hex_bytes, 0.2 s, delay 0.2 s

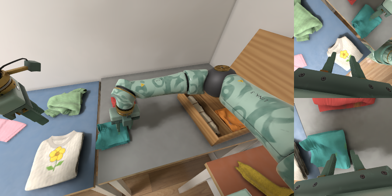R -102 468 270, -15 99 -6, 92 16 35, 41. L -332 299 213, 6 99 10, 70 3 -71, 40. Base. Head -14 46. Camera 502, 0 72 70, 100 0 0

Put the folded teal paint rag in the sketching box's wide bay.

8098038327FD7FE81EB0E800800800800800800A33800800800800800
